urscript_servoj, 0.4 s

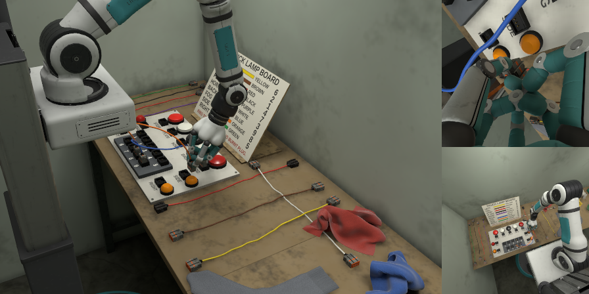R joints 2 51 117 10 40 75, 373 20 107, -45 12 -88, 4 -99 -16, 15, tips 0 -21 151, 25 -8 108, -4 -5 133, -7 17 144, 20 7 93. Torso joints 876. Base. Camera -124 -1027 894, 41 73 -54, 87 -49 1
servoj([0.0283, 0.8883, 2.0337, 0.1752, 0.7000, 1.3063])
rq_move(231)
set_thumb([0.000, -0.021, 0.151])
set_index([0.025, -0.008, 0.108])
set_middle([-0.004, -0.005, 0.133])
set_ring([-0.007, 0.017, 0.144])
set_little([0.020, 0.007, 0.093])
set_torso([0.876])
set_base([0.000, 0.000, 0.0000])

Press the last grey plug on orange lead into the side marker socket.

servoj([-0.1016, 0.9867, 1.9707, 0.2629, 0.6732, 1.3182])
rq_move(255)
set_thumb([0.000, -0.001, 0.141])
set_index([0.026, -0.008, 0.109])
set_middle([-0.005, -0.005, 0.133])
set_ring([-0.002, -0.002, 0.133])
set_little([0.019, 0.007, 0.094])
set_base([0.000, 0.000, 0.0002])
